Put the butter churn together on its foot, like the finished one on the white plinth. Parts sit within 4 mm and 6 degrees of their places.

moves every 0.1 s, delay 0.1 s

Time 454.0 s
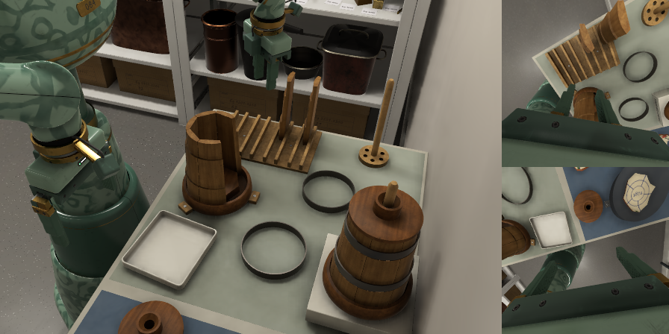C544 R438638370500600500463500407110e389545333 L509649476497600503563505422038e486570538

L526504527500465500500
L525504526500468499500
L521503521500473499500
L514502516500481500500
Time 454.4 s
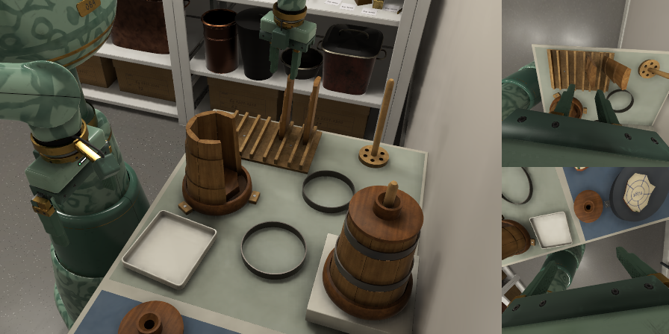C544 R438638370500600500463500407110e389545333 L519651487496600502591504459038e485569543

L507501508500490500500
hold
hold
hold
hold
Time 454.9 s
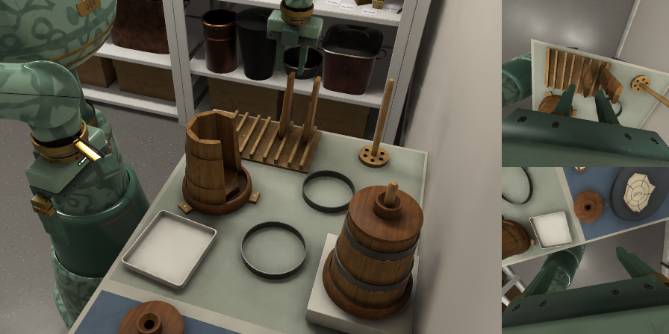C544 R438638370500600500463500407110e389545333 L521652489496600501594504467038e485569543

L501507500
L502514501
L501520501
L500521501
